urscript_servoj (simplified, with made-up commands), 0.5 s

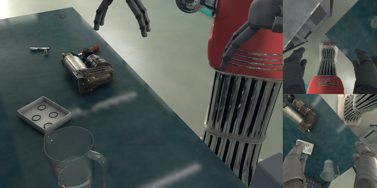R joints 24 115 9 123 -55 97 124, 318 -404 309, 0 0 -100, 0 100 0, 126, tips 18 -74 147, 18 74 147, -18 74 147, -18 -74 147. L joints 133 7 -100 72 -54 97 -26, 506 -24 353, 0 0 -100, 0 -100 0, 126, tips 18 74 147, 18 -74 147, -18 -74 147, -18 74 147. Torso joints 342. Camera 1117 -102 685, -77 -23 -59, -29 96 0
right: servoj([0.4125, 2.0120, 0.1576, 2.1456, -0.9564, 1.7015, 2.1556])
right: rq_move(0)
right: set_thumb([0.018, -0.074, 0.147])
right: set_index([0.018, 0.074, 0.147])
right: set_middle([-0.018, 0.074, 0.147])
right: set_ring([-0.018, -0.074, 0.147])
left: servoj([2.3244, 0.1180, -1.7457, 1.2487, -0.9472, 1.6891, -0.4585])
left: rq_move(0)
left: set_thumb([0.018, 0.074, 0.147])
left: set_index([0.018, -0.074, 0.147])
left: set_middle([-0.018, -0.074, 0.147])
left: set_ring([-0.018, 0.074, 0.147])
set_torso([0.342])

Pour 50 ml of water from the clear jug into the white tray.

right: servoj([0.5823, 1.8881, 0.0545, 2.1375, -1.0101, 1.7344, 1.9061])
left: servoj([2.3259, 0.1195, -1.7445, 1.2498, -0.9465, 1.6900, -0.4581])
